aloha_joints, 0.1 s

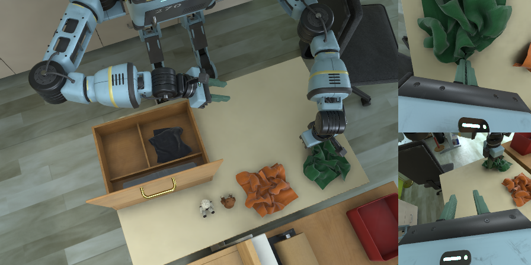R joints 117 42 -90 117 97 -33 -9, 470 9 1026, 15 83 -53, 98 -18 1, 39. L joints 113 20 -102 40 96 -79 23, 681 269 840, 0 4 -100, 4 -100 -4, 2. Torso joints 403. Base. Camera 902 -242 2017, -31 13 -94, 35 94 1
[1.972, 0.341, -1.783, 0.699, 1.668, -1.382, 0.397, 0.02, 2.040, 0.738, -1.564, 2.050, 1.695, -0.568, -0.152, 0.35, 0.403, 0.000, 0.000, 0.000]

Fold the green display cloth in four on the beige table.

[2.029, 0.375, -1.755, 0.761, 1.668, -1.445, 0.421, 0.02, 2.040, 0.738, -1.564, 2.050, 1.694, -0.567, -0.152, 0.35, 0.403, 0.000, 0.000, 0.000]
